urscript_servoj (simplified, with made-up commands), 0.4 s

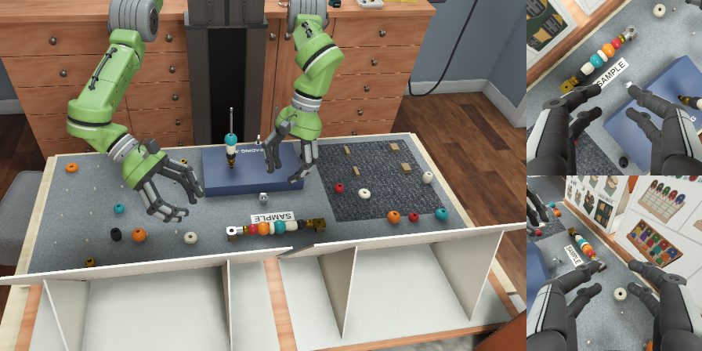R joints 16 10 55 19 82 -83 31, 689 -159 108, 50 69 -53, 81 -59 0, 38, tips 18 -27 147, 18 27 147, -18 27 147, -18 -27 147. L joints -10 2 63 40 45 -107 93, 619 59 115, 26 -23 -94, -67 -74 0, 35, tips 18 26 147, 18 -26 146, -18 -26 146, -18 26 147. Torso joints 801. Base. Camera 1249 -132 757, -69 16 -71, 16 99 6
right: servoj([0.2713, 0.1792, 0.9635, 0.3402, 1.4296, -1.4455, 0.5327])
right: rq_move(179)
right: set_thumb([0.018, -0.027, 0.147])
right: set_index([0.018, 0.027, 0.147])
right: set_middle([-0.018, 0.027, 0.147])
right: set_ring([-0.018, -0.027, 0.147])
left: servoj([-0.1691, 0.0427, 1.1072, 0.6982, 0.7816, -1.8744, 1.6257])
left: rq_move(183)
left: set_thumb([0.018, 0.026, 0.147])
left: set_index([0.018, -0.026, 0.146])
left: set_middle([-0.018, -0.026, 0.146])
left: set_ring([-0.018, 0.026, 0.147])
set_torso([0.801])
set_base([0.000, 0.000, 0.0000])

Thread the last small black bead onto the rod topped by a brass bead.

right: servoj([0.2544, 0.2891, 0.7171, 0.3214, 1.4872, -1.2535, 0.3230])
left: servoj([-0.0141, -0.1447, 1.1361, 0.8602, 1.0235, -1.8290, 1.2434])
set_base([0.000, 0.000, -0.0001])
